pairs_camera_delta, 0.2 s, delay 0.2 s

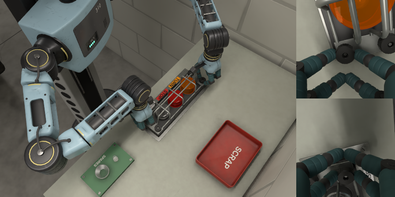R -24 83 966, 5 50 87, -55 -71 44, 0, tips 19 -9 128, 19 5 126, -19 18 131, -19 -18 131. L 233 -87 1048, 5 50 87, -56 -71 44, 20, tips 18 17 130, 19 -19 131, -19 -6 128, -19 6 128. Base. Camera 927, -5 -50 -87

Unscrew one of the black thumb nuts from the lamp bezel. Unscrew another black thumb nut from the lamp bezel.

R: position x=+0 y=+0 z=-1 rotation rx=+0.0 ry=-1.6 rz=-2.7 grip=+27 thumb thumb_x=+0 thumb_y=-13 thumb_z=+3 index index_x=+0 index_y=+17 index_z=+4 middle middle_x=+0 middle_y=+4 middle_z=+0 ring ring_x=+0 ring_y=-5 ring_z=+0 | L: position x=+0 y=-1 z=+0 rotation rx=-0.1 ry=-1.5 rz=-2.6 grip=+7 thumb thumb_x=+0 thumb_y=+4 thumb_z=+0 index index_x=+0 index_y=-4 index_z=+0 middle middle_x=+0 middle_y=-5 middle_z=+0 ring ring_x=+0 ring_y=+4 ring_z=+0 | base forward=+0 left=+0 turn_left=+0.0
